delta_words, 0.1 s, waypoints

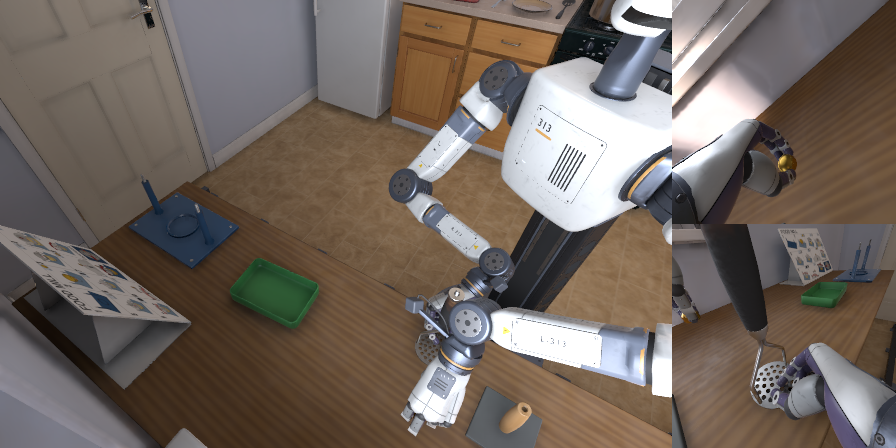R 248 840 415, -13 73 -67, -98 0 19, 0, tips 19 35 123, 17 55 123, 6 44 72, -10 41 64, -22 39 58. L 156 747 232, 1 100 0, 60 0 80, 17, tips 14 -31 124, 24 -62 125, 6 -64 125, -10 -43 56, -22 -41 51. Base. Camera 854, 0 73 69, 100 0 0

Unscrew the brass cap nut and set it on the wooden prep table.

R left 1 down 11 away 1 tipaway 1 ccw 1 open 8t496495501i498508502m500500499r500500499l500500500 L left 5 down 60 near 8 cw 8 close 14t504472489i497515494m500514494r500501500l500500500 B500499500
